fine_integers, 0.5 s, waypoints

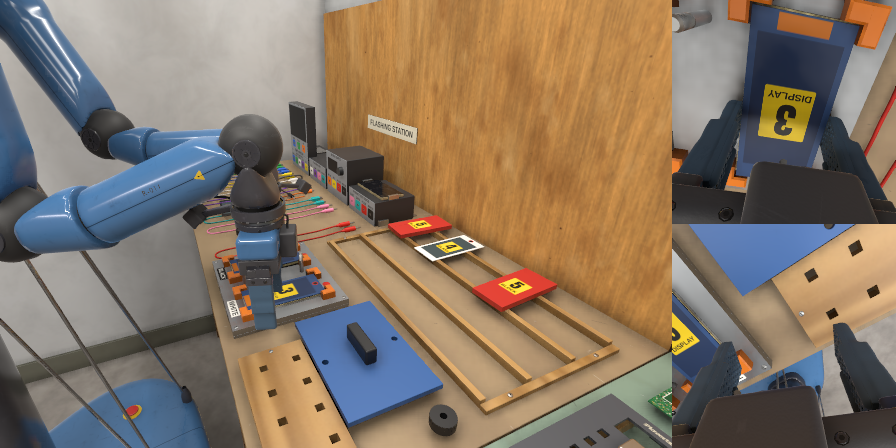R 343 -359 77, 0 0 -100, -48 -88 0, 76. L 432 -133 21, 0 0 -100, 13 99 0, 65. Base. Camera 196 -800 405, 46 78 -42, 85 -52 -2
34338,-35874,7719,30417,-7805,25,7626,43174,-13324,2061,-1996,-31311,55,6522,0,0,0

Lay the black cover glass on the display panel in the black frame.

34352,-35867,7716,30416,-7804,23,7626,43160,-13172,2745,-1932,-31335,61,7623,0,2,2
